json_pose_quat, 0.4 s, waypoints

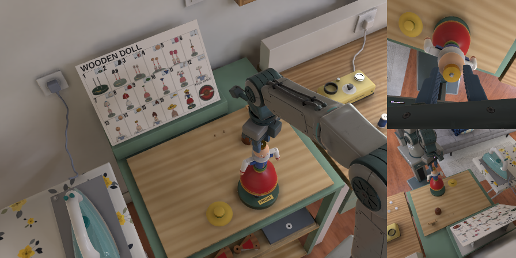R 460 -56 306, -1 0 -100, 22 -98 0, 32. Camera 71 355 1201, 50 -28 -82, -60 -79 -10
{"arm": {"position": [0.460, -0.056, 0.306], "rotation": [0.001, 0.994, 0.108, -0.006], "gripper": 0.032}}

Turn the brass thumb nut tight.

{"arm": {"position": [0.460, -0.057, 0.306], "rotation": [-0.004, 0.851, 0.525, -0.006], "gripper": 0.029}}
